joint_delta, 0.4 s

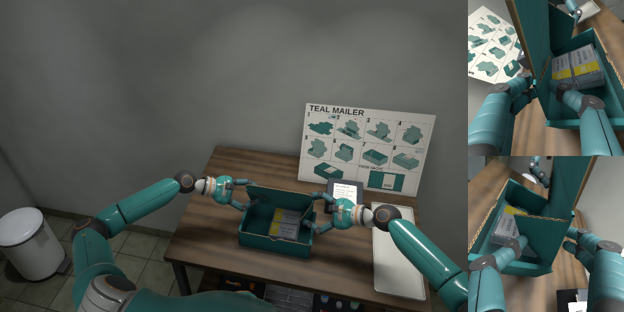R joints 57 60 -40 96 117 -41 -3, 559 -95 929, 28 87 -41, 82 1 57, 51, tips 0 -36 146, 12 32 147, -12 32 147. L joints 60 57 -41 96 111 -39 5, 569 70 942, 29 -86 -41, -83 -1 -56, 3, tips 0 10 144, 12 -11 145, -12 -9 145. Torso joints 444. Base. Camera -189 -107 1791, 72 23 -65, 26 -96 -6

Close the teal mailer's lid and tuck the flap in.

R487508517494516484481498t500501500i500500500m500501500 L500499498500498500500497t500496499i500507497m500504499 B500500500
